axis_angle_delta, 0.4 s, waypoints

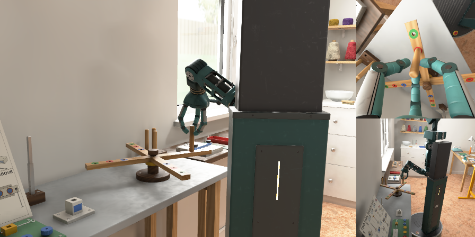R 276 217 161, 8 13 -99, -97 26 -4, 24, tips 0 -21 152, 17 10 152, -18 11 152. Base. Camera -1029 214 412, 99 4 -16, 4 -100 1

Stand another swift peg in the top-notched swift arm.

position: 0.2 0.1 3.5; rotation: 0.64 -0.76 -0.10 0.4; gripper: 3.1; thumb: 0.0 -0.4 0.0; index: 0.4 0.2 0.0; middle: -0.3 0.2 0.0
base: 0.0 0.0 0.0
